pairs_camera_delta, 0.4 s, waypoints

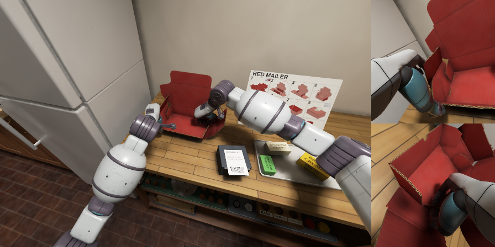R 123 -3 816, 35 51 79, -91 -1 41, 0, tips 25 43 132, 29 65 134, 9 55 78. L -141 -18 750, 2 34 94, 20 92 -34, 65, tips 22 0 153, 22 -116 154, 9 -54 93. Base. Head -2 44. Camera 594, 0 -71 -70

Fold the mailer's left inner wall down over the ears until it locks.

R: position x=+2 y=+5 z=+6 rotation rx=-0.6 ry=+0.3 rz=-0.6 grip=+1 thumb thumb_x=+0 thumb_y=+15 thumb_z=-6 index index_x=+2 index_y=-13 index_z=-7 middle middle_x=+0 middle_y=+0 middle_z=+0 | L: position x=+22 y=-27 z=+18 rotation rx=-0.1 ry=+0.0 rz=+0.1 grip=-1 thumb thumb_x=+0 thumb_y=+1 thumb_z=+0 index index_x=+0 index_y=+0 index_z=+1 middle middle_x=+0 middle_y=-1 middle_z=+0 | base forward=+0 left=+0 turn_left=+0.0
